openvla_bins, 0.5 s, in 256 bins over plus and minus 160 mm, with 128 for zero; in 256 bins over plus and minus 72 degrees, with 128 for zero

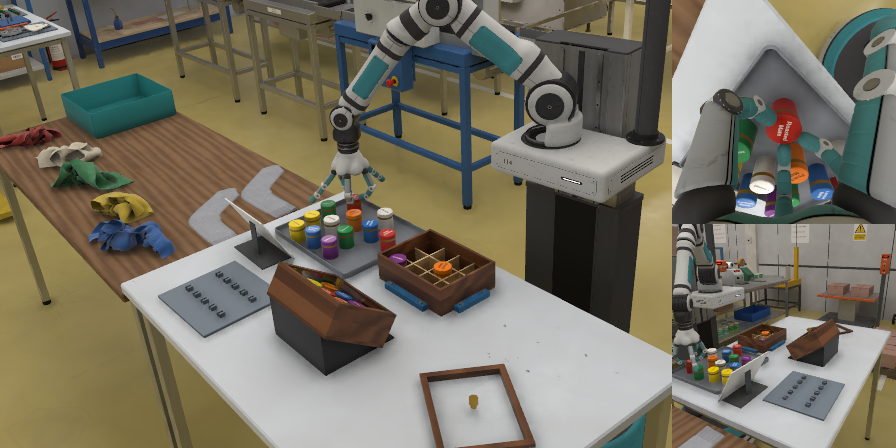R 50 -75 2208, 10 87 47, 42 40 -82, 36, tips 0 -27 134, 113 -36 129, 15 21 133, -15 21 133, -111 -36 131. Base. Camera 1044, -10 -87 -48

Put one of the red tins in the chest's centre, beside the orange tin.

125 100 112 128 127 127 35 128 128 127 121 130 134 128 128 127 128 128 127 133 130 133 128 128 128
